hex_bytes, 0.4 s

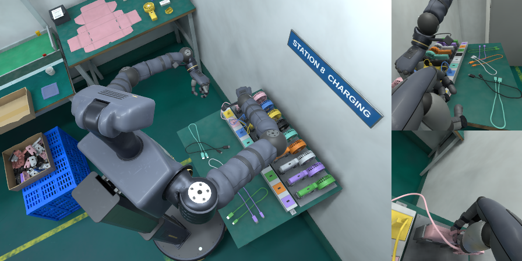R 98 1136 738, 20 97 13, -17 -10 98, 0, tips 7 41 123, 17 53 126, 7 45 62, -10 43 56, -22 42 51. L -126 1068 736, -13 84 -52, -82 20 54, 11, tips 17 -29 106, 17 -66 108, 6 -44 74, -10 -40 66, -22 -39 60. Base. Camera 1224, -12 88 45, 99 14 0

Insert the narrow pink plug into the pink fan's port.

8057ED828800800800FF6800800800800800800800800800800800800800800800800800800800800800E20800800800800800800800800800800800800800800800800800800
